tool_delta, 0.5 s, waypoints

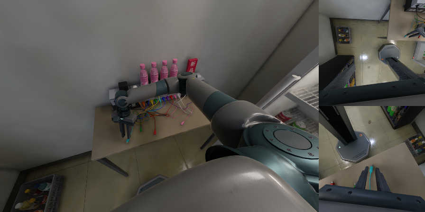R -203 622 283, -8 95 -31, -97 0 26, 27. L -582 180 23, 9 99 -9, 88 -3 47, 128. Base. Head -27 50. Camera 684, 0 76 65, 100 0 0

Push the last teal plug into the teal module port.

R482498539500500500500 L500500500 B500500500
